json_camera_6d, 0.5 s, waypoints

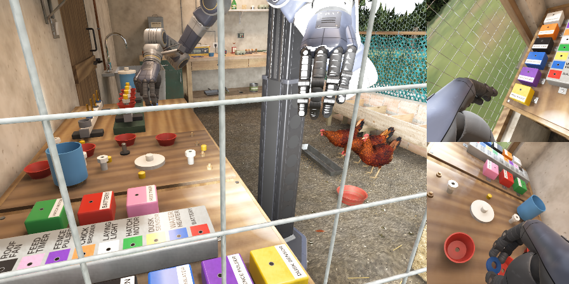R -204 -136 956, 2 93 37, -16 37 -92, 18, tips 15 30 124, 24 64 126, 6 63 125, -10 42 57, -22 41 51. L 160 -69 458, 2 93 38, 38 -36 85, 96, tips 15 12 123, 21 -106 124, 4 -106 125, -13 -107 122, -28 -104 102. Base. Camera 1221, -2 -93 -38
{"right": {"position": [-0.204, -0.136, 0.956], "rotation": [0.987, 0.038, -0.153, -0.157, 0.366, -0.917], "gripper": 0.018, "thumb": [0.015, 0.030, 0.124], "index": [0.024, 0.064, 0.126], "middle": [0.006, 0.063, 0.125], "ring": [-0.010, 0.042, 0.057], "little": [-0.022, 0.041, 0.051]}, "left": {"position": [0.160, -0.069, 0.458], "rotation": [-0.926, -0.121, 0.357, 0.377, -0.358, 0.854], "gripper": 0.096, "thumb": [0.015, 0.012, 0.123], "index": [0.021, -0.106, 0.124], "middle": [0.004, -0.106, 0.125], "ring": [-0.013, -0.107, 0.122], "little": [-0.028, -0.104, 0.102]}, "base": [0.000, 0.000, 0.000]}

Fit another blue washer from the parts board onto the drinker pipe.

{"right": {"position": [-0.315, -0.205, 1.040], "rotation": [0.881, 0.159, -0.445, -0.473, 0.337, -0.814], "gripper": 0.004, "thumb": [0.015, 0.037, 0.123], "index": [0.024, 0.060, 0.125], "middle": [0.007, 0.060, 0.124], "ring": [-0.011, 0.043, 0.056], "little": [-0.021, 0.041, 0.052]}, "left": {"position": [0.160, -0.070, 0.458], "rotation": [-0.926, -0.120, 0.358, 0.376, -0.358, 0.855], "gripper": 0.096, "thumb": [0.015, 0.012, 0.123], "index": [0.021, -0.106, 0.124], "middle": [0.004, -0.106, 0.125], "ring": [-0.013, -0.107, 0.122], "little": [-0.028, -0.104, 0.102]}, "base": [0.000, 0.000, 0.000]}
